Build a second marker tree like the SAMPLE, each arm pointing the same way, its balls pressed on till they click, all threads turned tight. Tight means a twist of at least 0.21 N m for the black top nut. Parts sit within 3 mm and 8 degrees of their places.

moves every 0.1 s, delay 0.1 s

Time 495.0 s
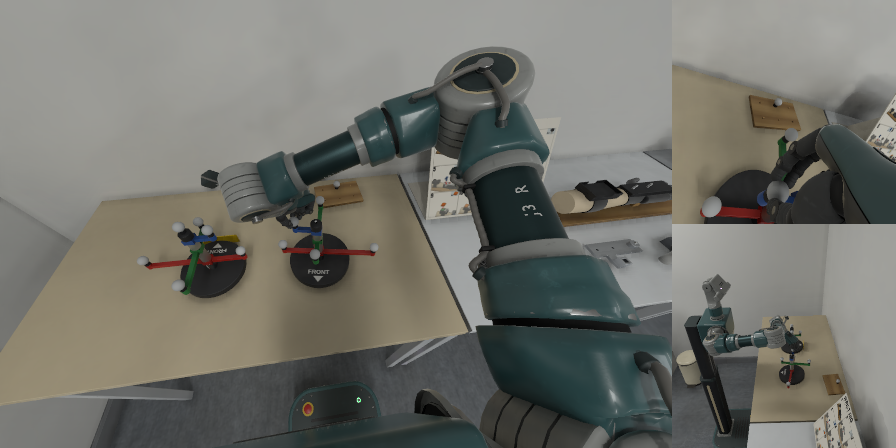C552 R473609338498600502540498592015t514531624i523561625m506562625r490543556l478542551e541534322 E492552

hold
R499501499
hold
R499500499500500499500
R499499499
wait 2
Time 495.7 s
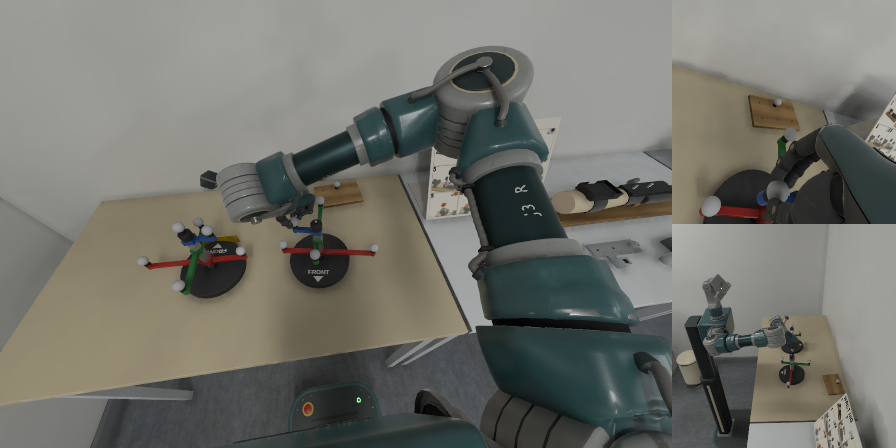C552 R473609338499600502540498592015t514531624i523561625m506562625r490543556l478542551e540534321 E492552

Rt502518494i499491497m500492496
Rt500504499i500498499m500498499
Rt500499500i500501500m500501500
Rt500499500i499502500m500501500
Rt500499500i499502500m500502500
Rt500498500i500502500m500502500
Rt501494500i500507500m500507500r500499502l500499501
Rt501490500i500510500m500510500r500496504l500499504
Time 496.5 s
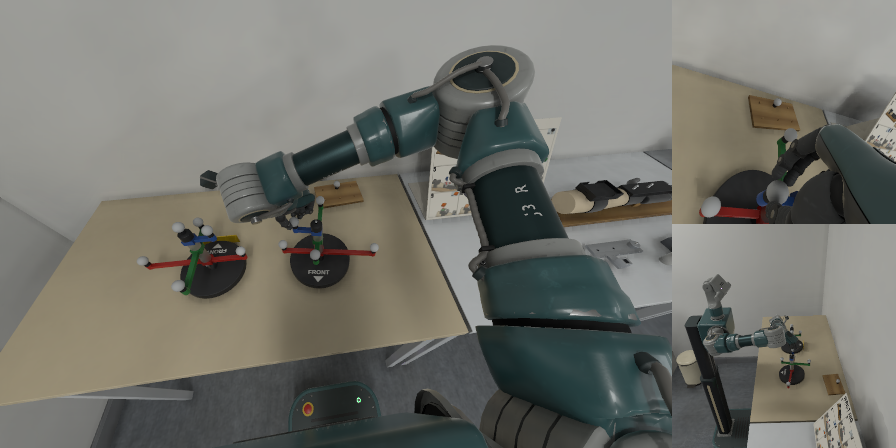C552 R473608338499600503540498592022t514527624i523564625m506565625r490543556l478542551e541534321 E492552

Rt501493500m501508500r500499505l500499503
Rr500499503l501499505
Rr499501504l500500503
Rl500500503
